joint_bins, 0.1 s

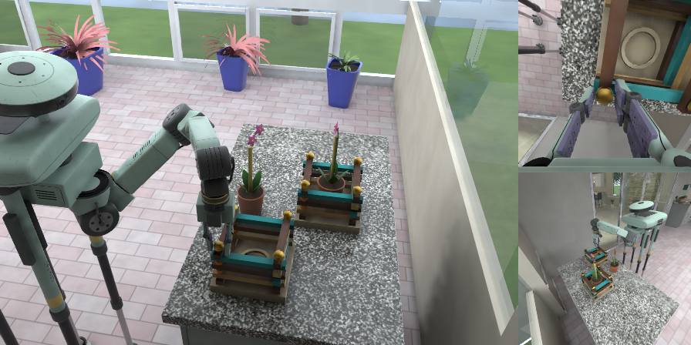R joints -43 124 69 98 52 102 -163, 628 -132 160, 0 0 -100, 99 11 0, 31. Torso joints 610. Base. Camera 854 -908 967, -13 80 -59, 99 16 0

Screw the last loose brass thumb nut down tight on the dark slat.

128 128 128 128 128 128 129 47 128 128 128 128
